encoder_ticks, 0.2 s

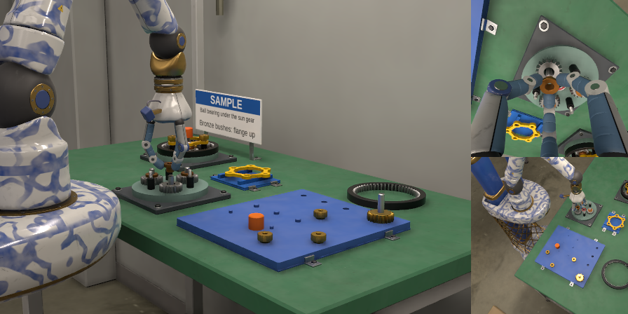R joints -17 20 0 121 0 38 -69, 422 116 908, 0 0 -100, 5 100 0, 22, tips 0 -19 146, 17 9 146, -17 9 146. Torso joints 528. Base. Camera -350 -1003 1223, 63 74 -22, 76 -65 0
1850,2281,2052,3428,2048,2485,1257,22,0,-19,146,17,9,146,-17,9,146,528,0,0,2048

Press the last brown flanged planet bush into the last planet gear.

1846,2291,2050,3430,2043,2475,1264,8,0,-7,141,1,0,137,-1,1,138,528,0,0,2048
